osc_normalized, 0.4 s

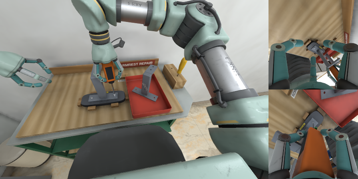R 440 53 1043, 1 1 -100, -98 -19 -1, 41, tips 0 -28 145, 29 15 146, -22 12 146. L 480 344 1027, 20 -43 -88, 96 -10 27, 62, tips 0 39 141, 33 -20 141, -34 -20 141. Base. Head -8 48. Camera 104 -9 1316, 66 -10 -75, -15 -99 0

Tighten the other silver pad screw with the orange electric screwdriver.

[-0.001, 0.003, -0.046, 0.000, 0.000, 0.000, 0.63, 0.000, 0.000, 0.000, 0.000, 0.000, 0.000, 0.000, 0.000, 0.000, -0.003, 0.000, 0.001, 0.000, 0.000, 0.000, 0.12, 0.000, 0.000, 0.000, 0.000, 0.000, 0.000, 0.000, 0.000, 0.000, 0.000, 0.000, 0.000, 0.000, 0.000]
